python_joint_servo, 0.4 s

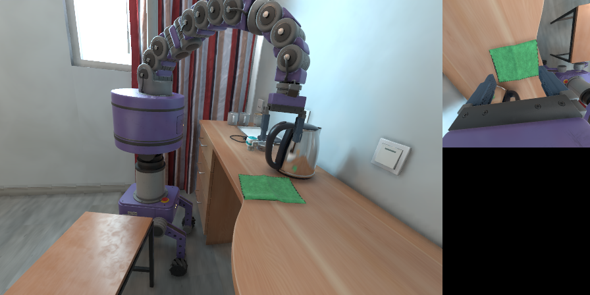R joints 28 21 8 10 -12 24 -129, 544 -440 958, 0 -10 -99, -100 -2 0, 90. Torso joints 85. Base. Camera 352 -1022 1118, 3 94 -35, 99 1 11
arm.servo_j([0.492, 0.359, 0.132, 0.182, -0.209, 0.419, -2.259])
arm.gripper.move(0.090)
torso.move(0.085)
base.move(0.000, 0.000, 0.000)

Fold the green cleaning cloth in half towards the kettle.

arm.servo_j([0.499, 0.346, 0.124, 0.192, -0.239, 0.412, -2.236])
